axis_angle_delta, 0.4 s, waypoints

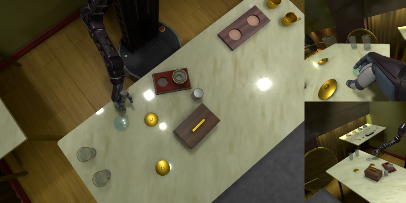R 373 -415 92, 78 15 -61, 18 -98 -1, 22, tips 13 15 104, 13 63 105, 5 36 62, -8 33 56, -18 33 50. Base. Camera 581 -416 1043, -15 11 -98, 62 78 -1

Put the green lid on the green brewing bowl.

position: -0.2 -8.2 -1.8; rotation: -0.05 -0.14 -0.99 9.1; gripper: 2.2; thumb: 0.0 0.0 0.0; index: 0.0 0.0 0.0; middle: 0.0 0.0 0.0; ring: 0.0 0.0 0.0; little: 0.0 0.0 0.0
base: 0.0 0.0 0.0
